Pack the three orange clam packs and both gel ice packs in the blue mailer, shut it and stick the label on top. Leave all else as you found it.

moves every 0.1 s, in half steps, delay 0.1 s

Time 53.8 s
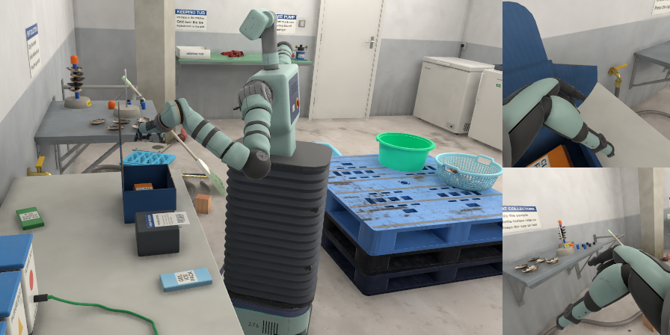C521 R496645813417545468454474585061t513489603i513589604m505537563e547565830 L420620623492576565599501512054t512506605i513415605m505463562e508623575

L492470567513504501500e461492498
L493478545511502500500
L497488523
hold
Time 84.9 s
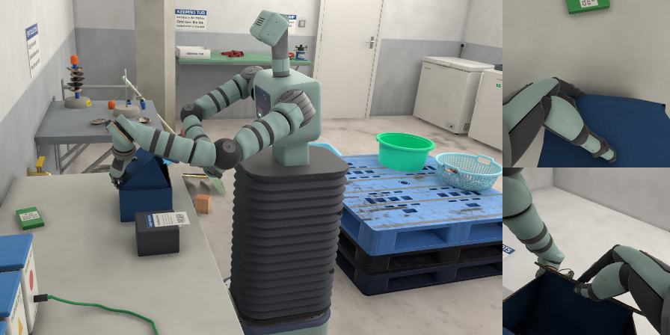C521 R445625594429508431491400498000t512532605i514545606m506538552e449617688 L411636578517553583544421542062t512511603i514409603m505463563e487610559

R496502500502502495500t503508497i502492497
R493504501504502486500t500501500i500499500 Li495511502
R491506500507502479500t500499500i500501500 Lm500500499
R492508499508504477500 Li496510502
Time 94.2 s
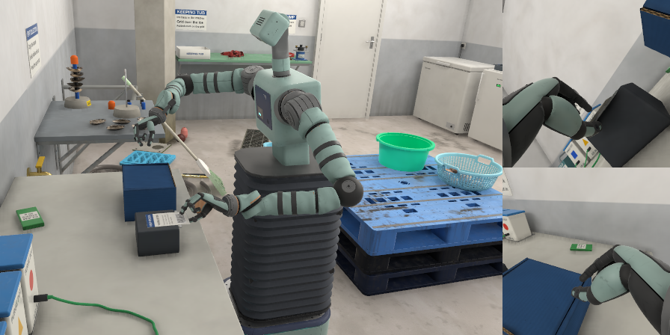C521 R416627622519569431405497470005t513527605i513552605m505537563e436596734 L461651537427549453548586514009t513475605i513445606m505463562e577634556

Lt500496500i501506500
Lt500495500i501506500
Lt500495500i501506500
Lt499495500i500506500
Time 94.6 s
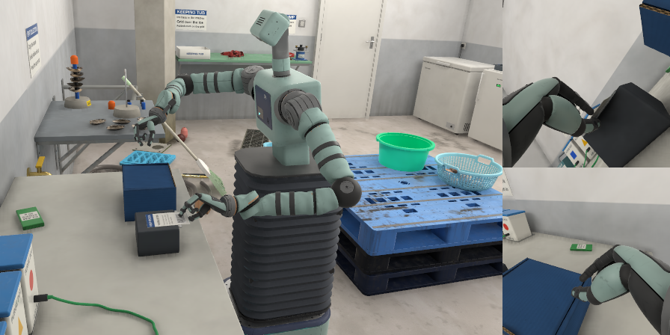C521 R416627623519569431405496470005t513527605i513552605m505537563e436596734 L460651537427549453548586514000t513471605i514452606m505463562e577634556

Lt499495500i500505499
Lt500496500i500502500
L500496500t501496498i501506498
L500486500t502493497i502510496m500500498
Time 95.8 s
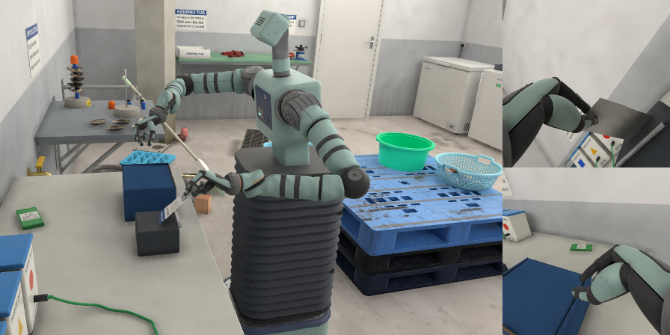C521 R416627623519569431405496470005t513527605i513552605m505537563e436596734 L463630537427549453549586514000t513465604i515457605m505463556e580621548

L507468503e501482492
L503482503m500499498e499496497
Le496500498
L501496503499500502500
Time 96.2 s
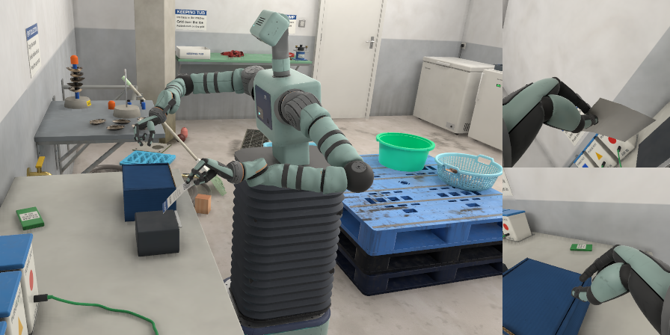C521 R416627623519569431405496470005t513527605i513552605m505537563e436596734 L464624538427549453549586514000t513465604i515457605m505463554e581618547

hold
hold
L485484513
L465472528497500501500t502491496
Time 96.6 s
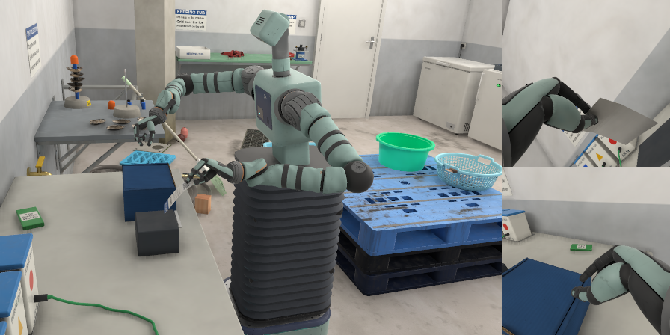C521 R416627623519569431405496470005t513527605i513552605m505537563e436596734 L464624538426548453548587514000t513465604i515457605m505462553e581618547

L445470545496502500500e427518476
L426474557497502501500e404532479
L419478565497502501500e389546490
L419480569e384552505
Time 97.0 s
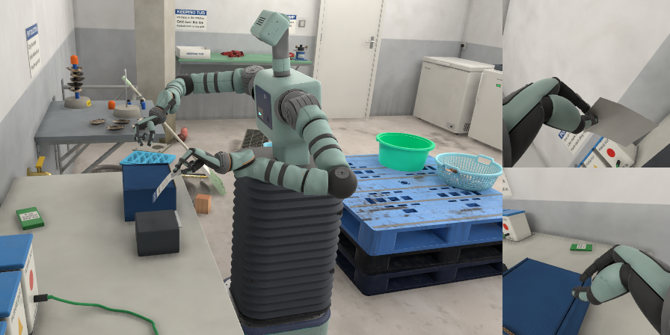C521 R416627623519569431405496470005t513527605i513552605m505537563e436596734 L450619548426547452547587511000t513465603i515457605m505462553e559626543

L432482579502498501500e385558523
L444484591504496500500e387560542
L453488600505498498500e396558552
L461490603503502499500e404550558
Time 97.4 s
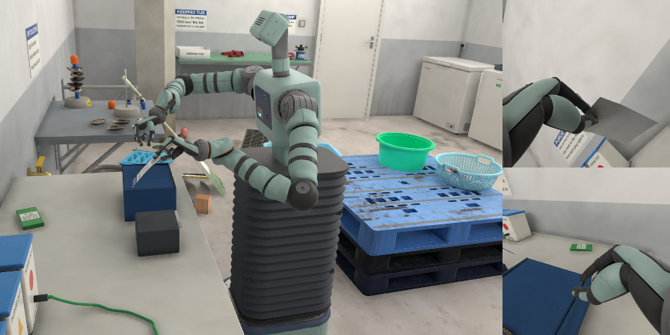C521 R416627622519569431405496470005t513527605i513552605m505537563e436596734 L435616566427548451547587514000t513465603i515457605m505462553e535639552

L462496601e413540562
L461504597500504500500e423532564
L469518580e450522552
L479532556500504500500
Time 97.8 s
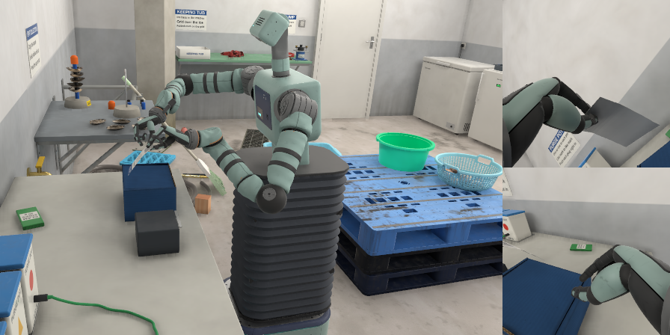C521 R416627623519569431405496470005t513527605i513552605m505537563e436596734 L427617588426548452548587514000t513465603i515457605m505462553e519647566

L497540531
L514546513
L524544504
R502496501 L528540506
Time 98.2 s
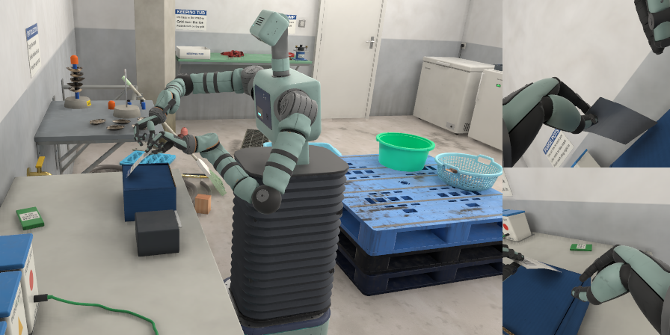C521 R416627623519569431405496470005t513527605i513552605m505537563e436596734 L427626594426548453548587513000t513465603i515457605m505462553e523650568

L527536508e528508497
L524534506e523506497
L515532505e520506500
R502496496 L512528503e514504502
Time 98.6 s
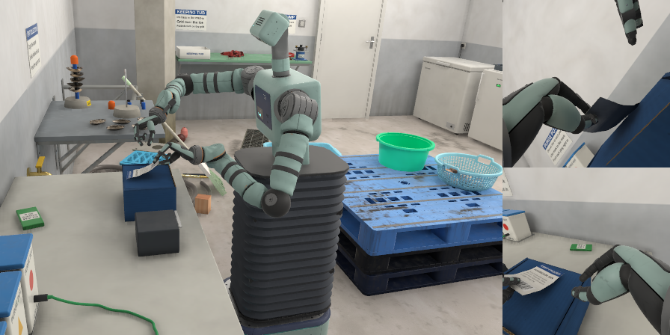C521 R416627623519569431405496470005t513527605i513552605m505537563e436596735 L431634595426548453548587513000t513465603i515457605m505462553e528651568

R500494480 L508516501
R499494458
R495504432
R492516413
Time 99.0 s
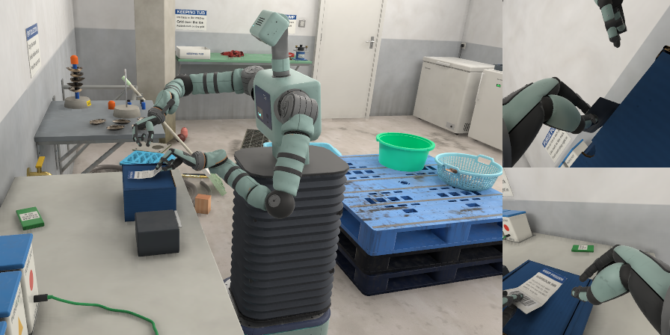C521 R415626616520569431405497470005t513527605i513552605m505537563e435597725 L433638595426548453548587513000t513465603i515457605m505462553e531652568

R495528408e505516404 Lt503491497
R500534412 L502496501
R504534427499500502500
R508532449
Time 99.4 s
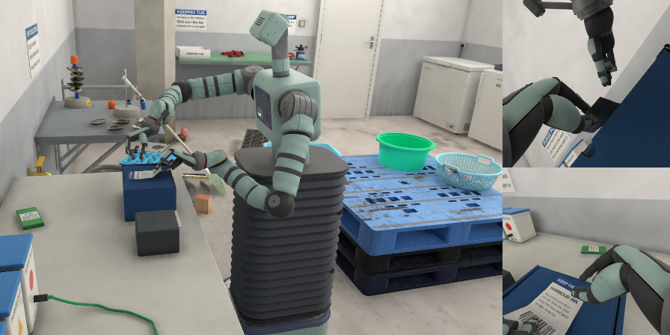C521 R414632599520569431405497469005t513527605i513552605m505537563e436599710 L433638595426548453548587513000t514465604i515457605m505462553e531652568

R507532475
R504530495
R503524503500500500500
R503518503
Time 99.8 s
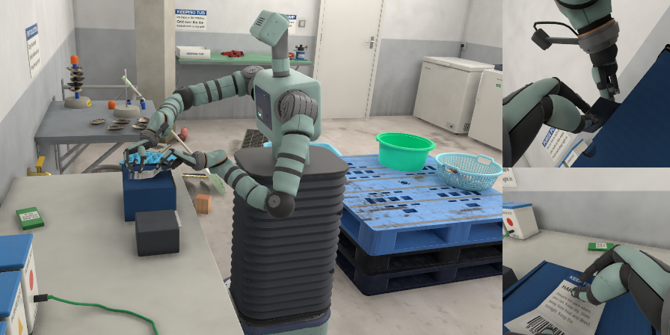C521 R415641591520569431405496469005t513527605i513552605m505537563e439606702 L433638595426548453548587513000t514465604i515457605m505462553e531652568

R501510503
R502508501
hold
Rt497498499i499500500
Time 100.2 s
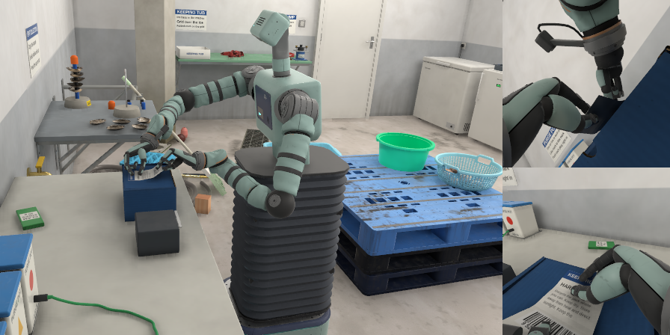C521 R415641592520569431405496469004t515528605i514552605m505537563e439606702 L433638595426548453548587513000t514465604i515457605m505462553e531652568

hold
Rt496498500
L500498500
Rt498502500i499498500m500500499
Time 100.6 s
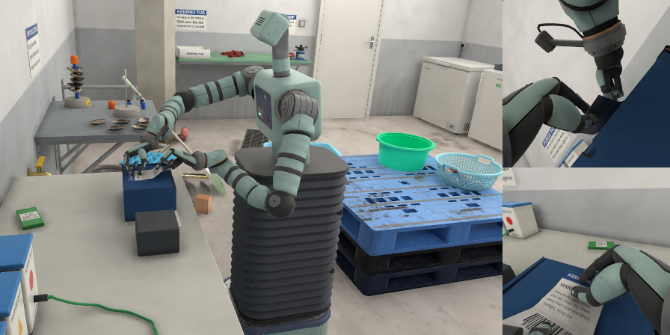C521 R415642591520569430405496469005t514527604i514551605m505537563e439606702 L433638595426548453548587513000t514465604i515457605m505462553e530652568

R502508501t499505499i500495499m500500498 L501498498
Rm500500497
Rt499506498i500494498
Rt499504499i500494498m500500497
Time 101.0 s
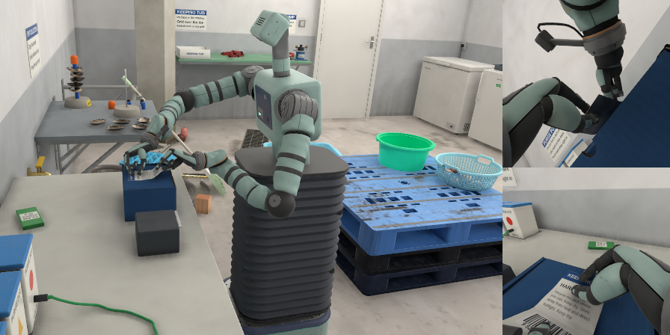C521 R414642591520569430405496469001t514530604i514550605m505537560e440606702 L433638595426548453548587513000t514465604i515457605m505462553e531652568

Rt499500500i500497499 L500496500500498500500t500496499i500505498
Ri499500500m500500497 L500496500498496499500t500501500i500501500
Rt498497501i499502501m500500499 L500496500498498499500i500499500
Rt498496501i499503501 L502494501500502500500t500502500i500498500
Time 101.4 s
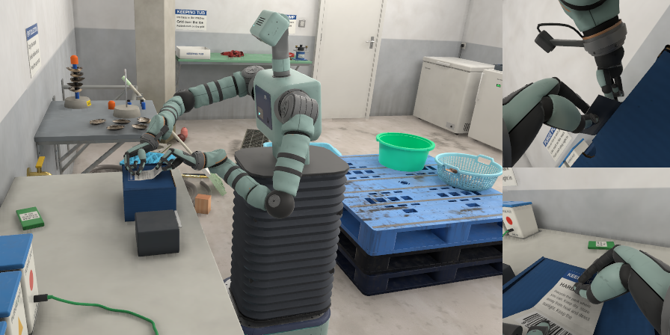C521 R415642591520569430405496469000t515533603i514547604m505537557e440606702 L433638595427548452548587513000t514466604i514456605m505462553e530652569

Rm500500501 L504494500t500502500i500497500
Rm500500502 L504496500502502501500t500503500i500497500
Rt498496501i499504501 L505498502t499510500i499490500m500501503
Rm500500502 L505498502t498512500
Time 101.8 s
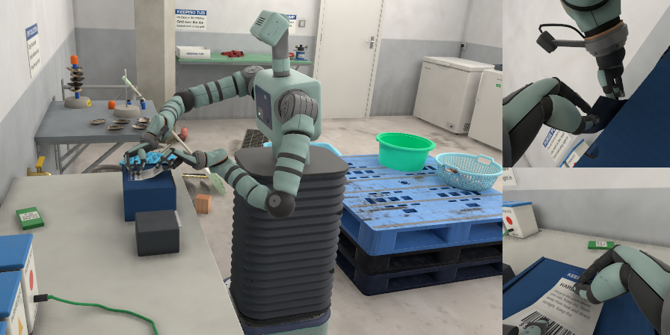C521 R415642591520569430405496469000t514532603i514547604m506537559e440606702 L433638595426548453548587513000t515469604i514454605m505462553e531652568

L507496503t498512500i499492500m500501506
Rt498496501 L509494504t497509500i499496500m500500504
Rm500500501 L511496505m500500504
L514496504t496504500m500499503
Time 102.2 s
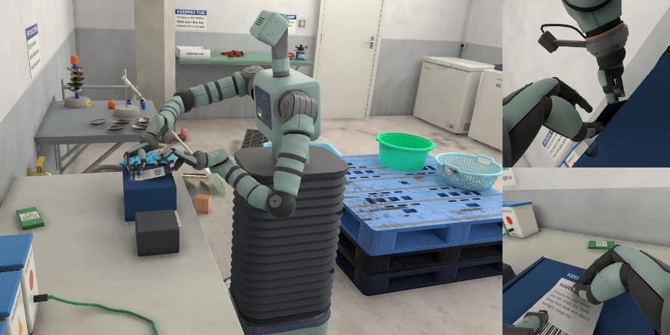C521 R415642591520569431405496469000t515531603i514546603m506537560e439606702 L434638595426548453548587513014t514481604i513445605m506463559e532652568

L514496504m500500502
L511496505t496501499m500500502
Rt497500500i499504501 L509496504
Rm500500499 L507498503t501495500
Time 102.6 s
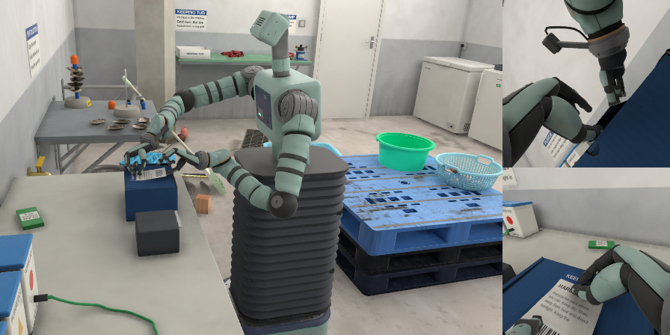C521 R415642591520569431405496469000t515529604i514546603m506537561e440606702 L436638596426548453548587513016t511483604i513444605m506463561e533653568

L505498502t502495501
Rt498501500i500502501 L505498502t502495501
Rt498503500i500500501m500500498 L505498502
Rt498503499m500500497 L505498502
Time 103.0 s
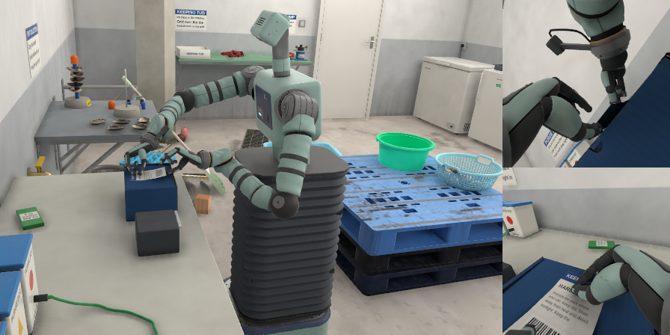C521 R415642592520569431405496469000t516529604i514546603m506537560e440606702 L437638596426548454548587513012t512478605i513444605m506463562e534653569

L506498501
Rt497500500i499503501 L506498501
Ri499504501 L505498502
Rt498498501i499505501m500500501 L507498503
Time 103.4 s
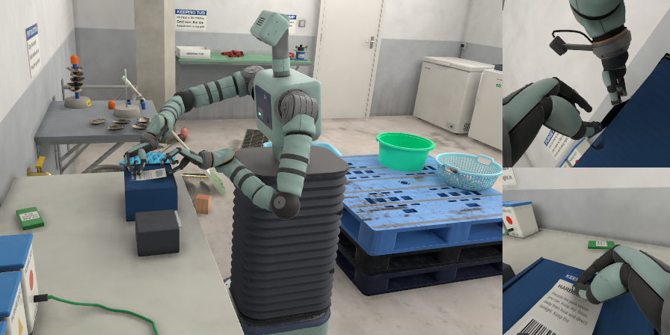C521 R415642592520569431405496469000t515531603i514545604m506537557e440606702 L439638597426548454548587513011t512477605i513444605m506463562e535653569

L507498503
Rt497497501m500500502 L505498502
Rt497496501i499505502 L506498501
Rm500500502 L506498501
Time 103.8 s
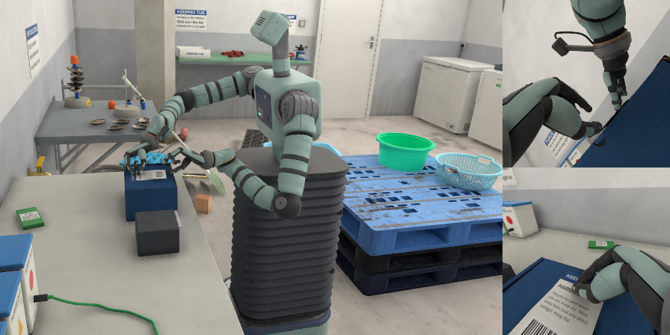C521 R415642592520569431405496469000t516532603i514546603m506537559e440606702 L440638597426548454548587513011t512477605i513444605m506463562e536653569

L505498502
Le495496496
hold
Rm500500501
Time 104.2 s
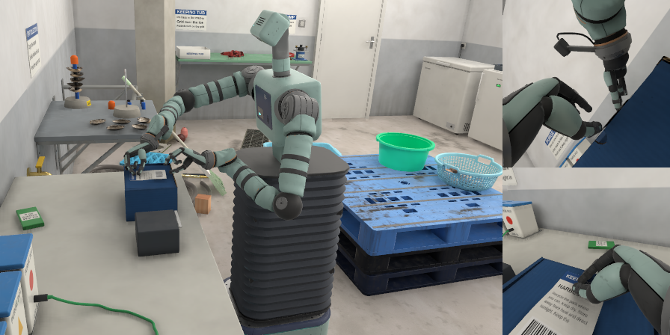C521 R415642592520569431405496469000t515532603i514546604m506537560e440606702 L441638597426548454548587513011t512477605i513444605m506463562e536653568

hold
hold
L504498500
L512496503
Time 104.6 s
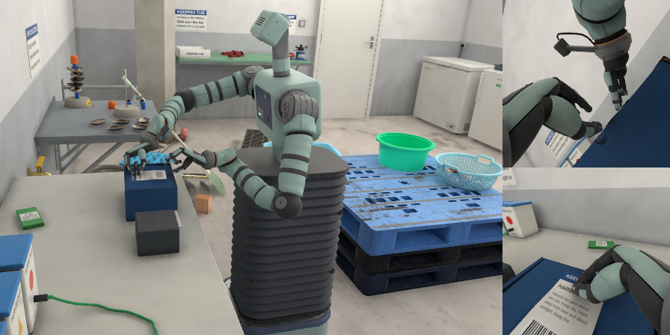C521 R415642592520569431405496469000t515531603i514545604m506537561e440606702 L441638597426548454548587513011t512477605i513444605m506463562e536653568

L522494505
L534500498
L548514486
L545532476
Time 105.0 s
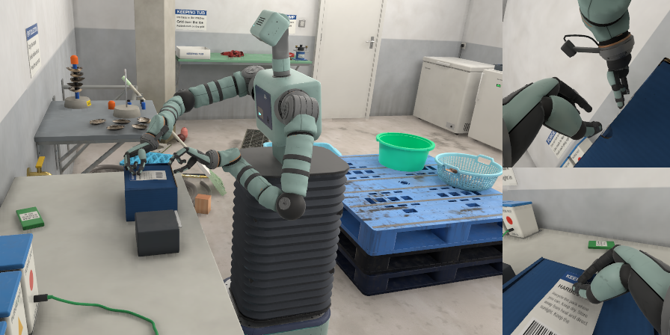C521 R415642592520569431405496469000t515531603i514545604m506537561e440606702 L447638597426548454548587513011t512477605i513444605m506463562e543652567

L528552471e545484478
R504506502 L508554473e523486482
R510506502 L493542477e507492490
R519506506 L489524486
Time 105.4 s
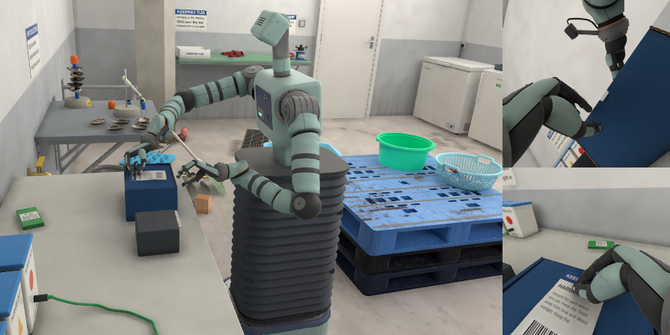C521 R415642592520569431405496469000t515531604i514547604m506537561e440607703 L451649591426548454548587513011t512477605i513444605m506463562e550650563

R532508508 L494508495
R538510508
R542510510e501514512 L496500498
R545510511t498496501e501514512 Li499497501
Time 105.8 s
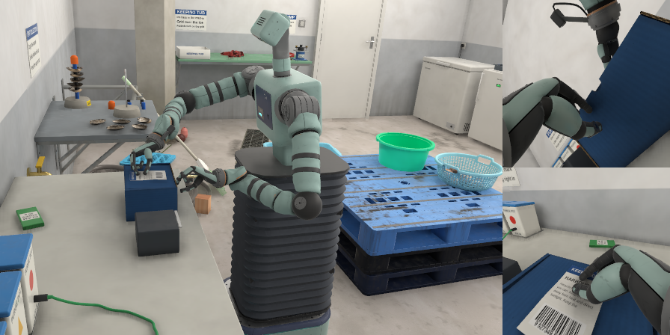C521 R421642593519569430405496469001t515532603i514553606m506537561e440609705 L451651590426548454548587513009t512477605i513447605m506463562e550650563

R547510512e503518512 Li499496501
R548512510e507520510
R545512511e506518507 Li499495502
R540510509
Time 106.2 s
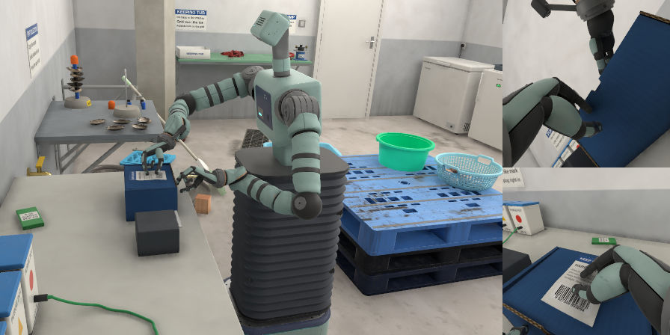C521 R430642596519569430405495470006t514529604i514558607m506537561e441613708 L451651590426548454548587513009t512477605i513447605m506463562e550649563

R530510507 Li499494502
R522502505t499500500i499492498 L499498497
R516492503t499499500i499490498 L506496496i499493501
R508478501t499498500m500500501 L519490496
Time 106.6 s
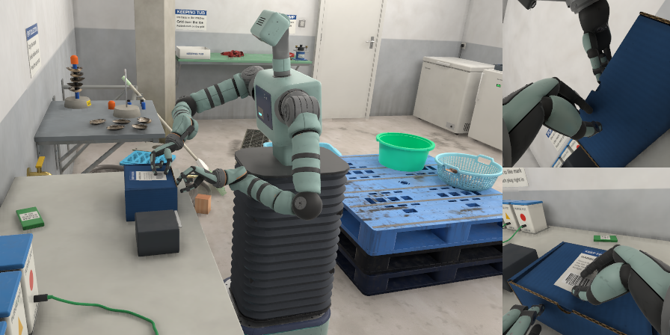C521 R435642597519569430405495470006t513528604i514557607m506537561e441614709 L451651590426548454548587513009t512477605i513447606m506463562e550650563

R502466501i500499500 L538482497i500495500
R501470503t500499500i500501500 L537482501i500501499
L521490503i500503499
R501494503 Li500504499
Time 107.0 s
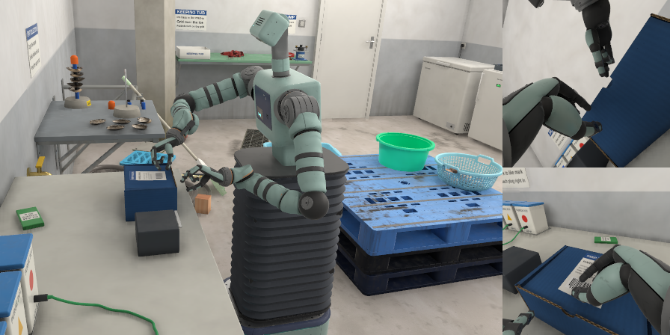C521 R436637597520570431405496469005t513526604i513552605m506537562e440611708 L457648589426548454548587513012t512477605i512441606m506463562e556648561

hold
hold
hold
hold
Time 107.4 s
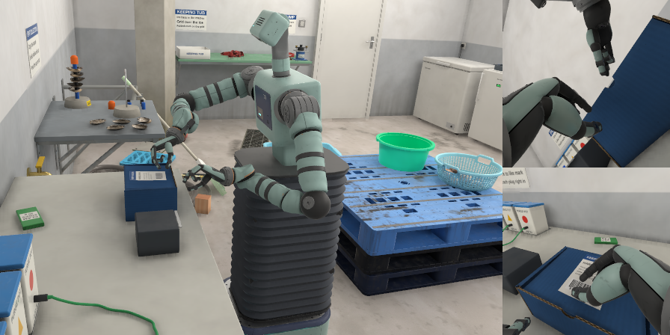C521 R436637597520570431405497469005t513527604i513552605m506537562e440611708 L457649589426548454548587513011t512477605i512444605m506463562e556648561

hold
L503498503
hold
hold
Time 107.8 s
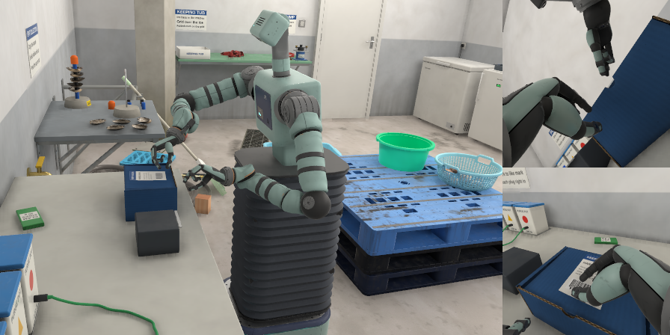C521 R436637597520570431405497469005t513527604i513552605m506537562e440611708 L457649589426548454548587513011t512477605i512444605m506463562e556648561

R496480520497506501500t500497500i500503500 L508488477507500499500t500503500i500497500e509480480
R487466540497514503500t500491500i500509500 L511480446517500497500t500508500i500492500e522460460
R478466560496522505500t500486500i500514500e492496542 L499478423524502495500t500514500i500487500e522448451
R469470574494528508500t500483500i500517500e495504555 L482480409528502495500t500517500i500483500e515442447
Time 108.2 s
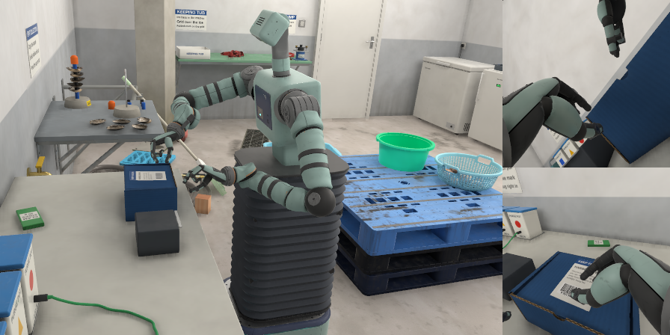C521 R432632605512568428402494479016t513519604i513560605m506537562e439610714 L458646578427555460551583522021t512484605i512437605m506463562e560640554

R462474581494532508500t500481500i500518500e500510559 L471476402531500494500t500519500i500482500e503436449
R457478586498532505500t500481500i500518500e503508558 L469468403532498492500t500519499i500484500e496432450
R459476587499530502500t500481499i500517499e502500555 L475454408534496493500t501516498i501485498e495426452
R464470587503528499500i500512498e501488553 L487440416535494491500e501414454
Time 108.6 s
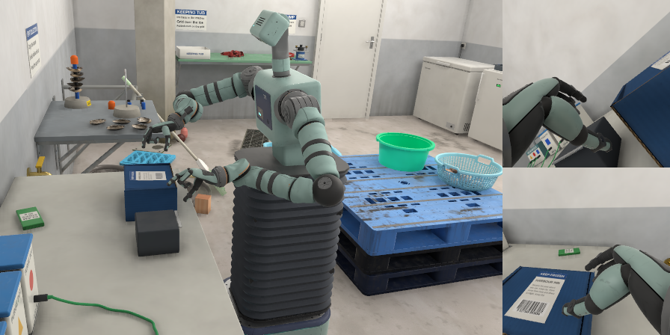C521 R423627623492566426401490502051t513497605i513583605m506537562e439612727 L451640558430567475555572542054t512506604i512416605m506463562e561624542

R465470588504526495500e502480555 L499426423535496491500t500505499e508394458
R467470588503522493500e504476561 L509418432534498493500e518376464
R470474592503520493500t500499500e508474567 L513420442534500493500
R471478594503518493500e510470570 L514428454531502494500
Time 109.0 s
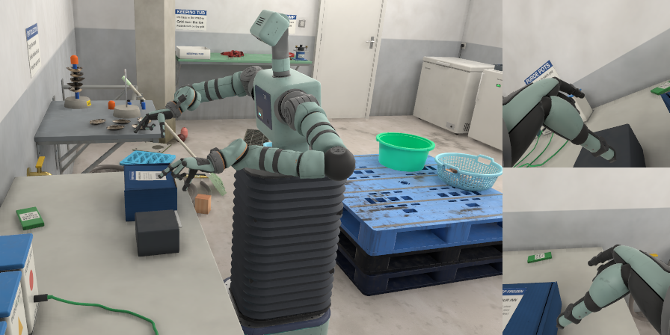C521 R416621642482569430402494519060t513490603i513589604m506537562e440607741 L452625542435576494559555560061t512511603i513411604m506463562e565597535

R471480590501518492500e516470568 L510448472523502497500
R475482581501518492500 L506470487514502498500
R482486560501516494500 L504486495507500499500
R490492537502512496500 L503494499
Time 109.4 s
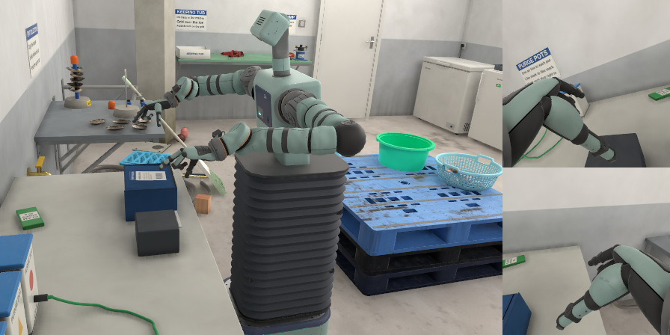C521 R411618658478570432405499530061t512490603i513589604m506537562e443602752 L453617539437577505561545565061t512511603i513411604m506463562e568587535

R496494518501506498500
hold
hold
hold
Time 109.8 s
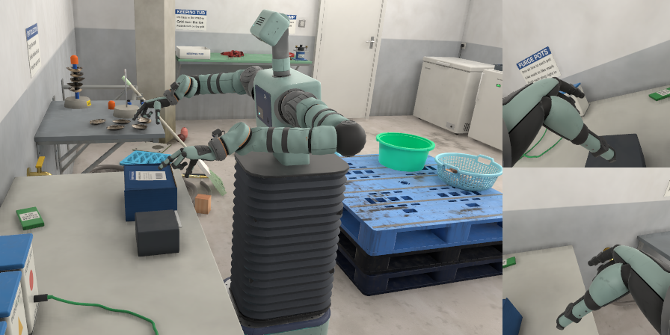C521 R409617661476571433406500534061t512490603i513589604m506537562e444600756 L453617538437577505561545566061t512511603i513411604m506463562e568587535

hold
hold
hold
hold
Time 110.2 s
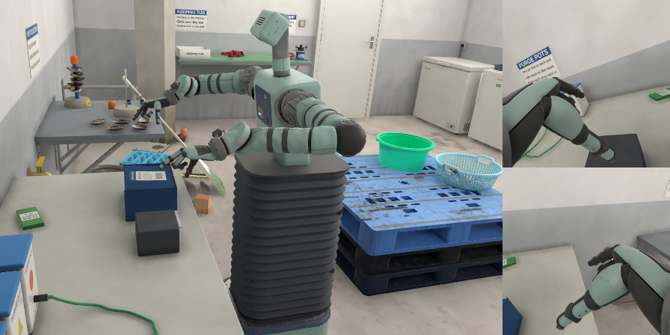C521 R409617661476571433406500534061t512490603i513589604m506537562e444600755 L453617538437577505561545566061t512511603i513411604m506463562e568587535

hold
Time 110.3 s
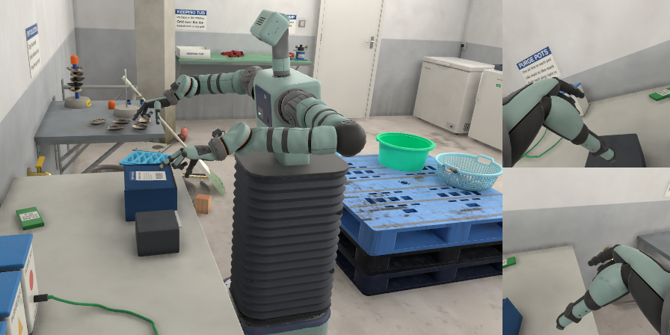C521 R409617661476571433406500533061t512490603i513589604m506537562e444600755 L453617538437577505561545566061t512511603i513411604m506463562e568587535

hold
hold
hold
hold
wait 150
done
